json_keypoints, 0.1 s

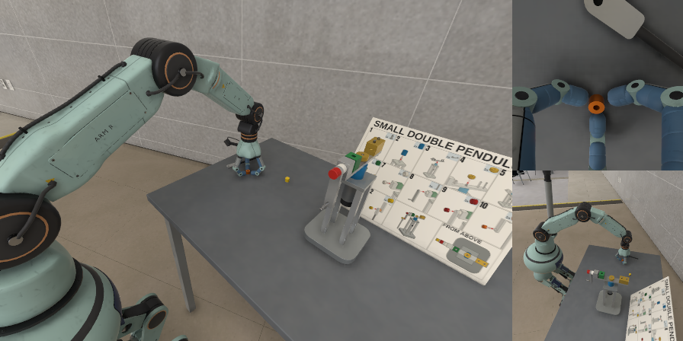R 587 80 0, 0 0 -100, 99 -17 0, 24, tips 0 -20 133, 18 10 132, -17 10 132. Base. Camera 38 -462 529, 61 56 -56, 69 -72 4
{"arm": {"points": [586.9, 80.0, 119.7, 565.3, 83.7, -0.3, 608.4, 76.3, -0.4], "thumb": [0.0, -19.5, 132.7], "index": [17.6, 10.2, 132.5], "middle": [-17.1, 9.9, 132.3]}, "base": [0.0, 0.0, 0.000]}

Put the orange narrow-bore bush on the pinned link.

{"arm": {"points": [586.9, 80.0, 119.6, 568.7, 83.1, -0.4, 605.1, 76.8, -0.4], "thumb": [0.0, -17.0, 132.7], "index": [13.6, 8.2, 132.5], "middle": [-13.1, 7.9, 132.3]}, "base": [0.2, 0.0, 0.000]}
